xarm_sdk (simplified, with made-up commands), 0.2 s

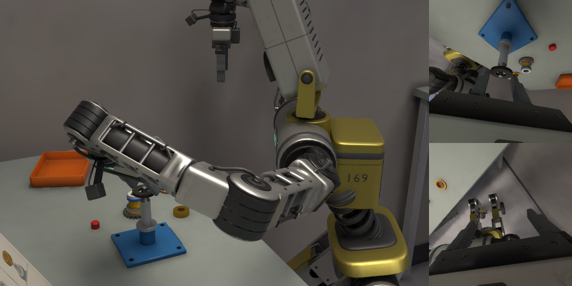R 250 -220 230, 0 0 -100, 0 -100 0, 110. L 370 275 136, -29 -54 -79, 88 -47 0, 44. Base. Camera 159 1212 607, 7 -92 -38, -100 -8 -1
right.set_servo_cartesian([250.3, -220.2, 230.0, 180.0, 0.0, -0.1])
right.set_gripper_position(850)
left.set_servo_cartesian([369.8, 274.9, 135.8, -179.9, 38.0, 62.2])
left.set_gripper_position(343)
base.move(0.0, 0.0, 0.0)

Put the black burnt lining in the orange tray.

right.set_servo_cartesian([250.3, -220.2, 230.1, 180.0, 0.0, -0.1])
left.set_servo_cartesian([376.0, 268.7, 161.0, -179.5, 36.6, 67.5])
left.set_gripper_position(266)
base.move(0.0, -0.1, 0.0)
